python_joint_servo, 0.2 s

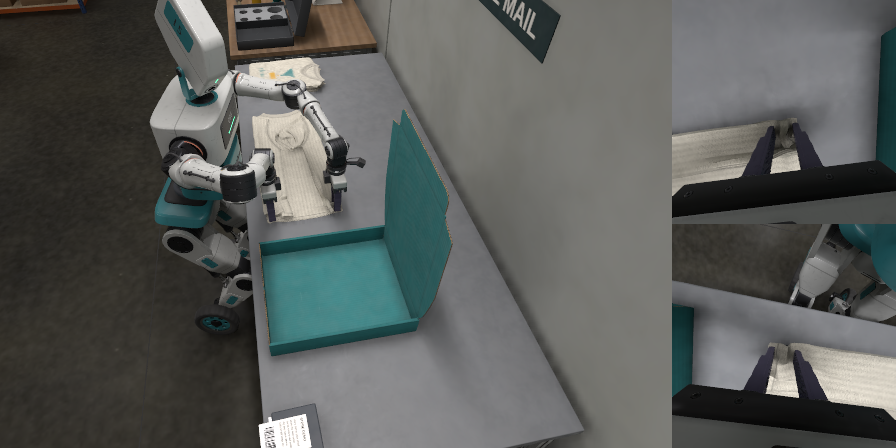R joints 119 39 -125 140 -87 63 77, 279 -153 17, 0 0 -100, -29 96 0, 35. L joints 93 -12 -101 51 100 -83 76, 509 -91 17, 0 0 -100, 25 -97 0, 32. Torso joints 276. Base. Camera 557 -1228 1181, -3 67 -75, 100 5 1
right.servo_j([2.070, 0.675, -2.187, 2.441, -1.525, 1.095, 1.344])
right.gripper.move(0.035)
left.servo_j([1.618, -0.201, -1.768, 0.886, 1.739, -1.444, 1.327])
left.gripper.move(0.032)
torso.move(0.276)
base.move(0.000, 0.000, 0.000)

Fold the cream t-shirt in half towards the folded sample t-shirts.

right.servo_j([2.065, 0.677, -2.193, 2.442, -1.536, 1.092, 1.346])
right.gripper.move(0.031)
left.servo_j([1.615, -0.201, -1.769, 0.886, 1.737, -1.441, 1.327])
left.gripper.move(0.030)
